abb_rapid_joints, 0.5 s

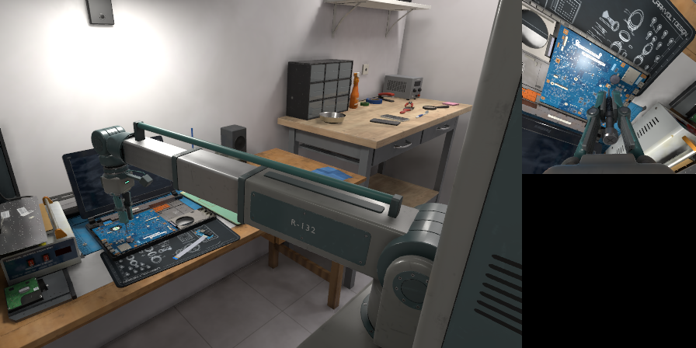R joints -12 92 164 164 0 -96 -19, 808 161 90, -5 -2 -100, -52 85 1, 10. Torso joints 543. Base. Camera -76 458 576, 67 -63 -38, -68 -73 1
MoveAbsJ [-12.1,92.5,164.0,164.1,-0.3,-95.5,-19.5], vmax, fine, tool0;
g_MoveTo 9.5;
Set_torso [543.1];
Set_base [0.0,0.0,0.0];

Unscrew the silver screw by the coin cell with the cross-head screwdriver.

MoveAbsJ [-11.5,92.5,161.4,161.4,2.8,-93.8,48.8], vmax, fine, tool0;
g_MoveTo 0.3;
